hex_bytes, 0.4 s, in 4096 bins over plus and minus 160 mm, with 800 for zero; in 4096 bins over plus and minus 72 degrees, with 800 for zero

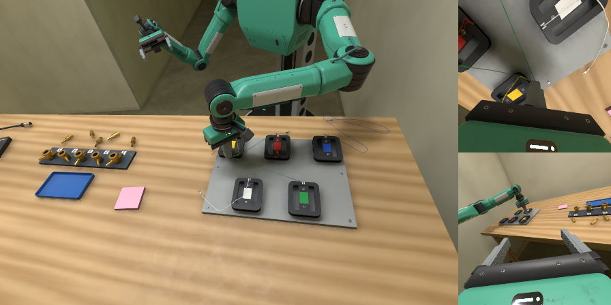R -363 402 981, 35 16 -92, -93 15 -33, 110. L -75 528 478, -5 100 3, -85 -3 -53, 0. Camera 586, -10 74 67, 99 13 0

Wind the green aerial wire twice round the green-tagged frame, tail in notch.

8008007FF80080080000080A821809800800800FFF
